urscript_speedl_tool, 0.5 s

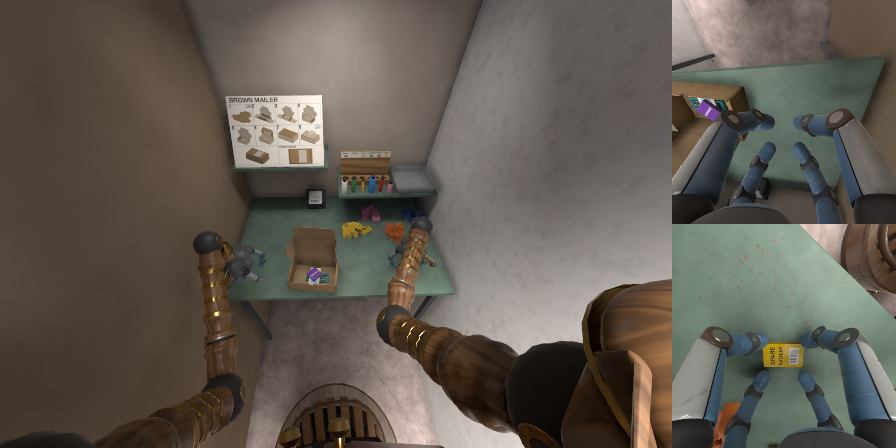R 338 949 591, -1 100 0, -99 -1 13, 69, tips 0 -44 179, 44 0 179, 0 44 179, -45 0 179. L -344 827 492, 19 95 24, -72 30 -62, 44, tips 0 32 179, 32 0 179, 0 -31 179, -32 0 179. Base. Head -8 47. Camera 973, 0 74 67, 100 0 0

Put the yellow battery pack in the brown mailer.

speedl(in_tool([0.001, 0.000, 0.013, 0.01, 0.00, 0.00]), a=5) # right
rq_move(195) # right
set_thumb([0.000, 0.008, -0.002]) # right
set_index([-0.011, 0.000, -0.004]) # right
set_middle([0.000, -0.010, -0.003]) # right
set_ring([0.011, 0.000, -0.003]) # right
speedl(in_tool([0.001, 0.000, -0.001, 0.00, 0.00, 0.00]), a=5) # left
rq_move(197) # left
set_thumb([0.000, 0.000, 0.000]) # left
set_index([0.000, 0.000, 0.000]) # left
set_middle([0.000, 0.000, 0.000]) # left
set_ring([0.000, 0.000, 0.000]) # left
set_base([0.000, 0.000, 0.000])
set_head([0.00, 0.00])
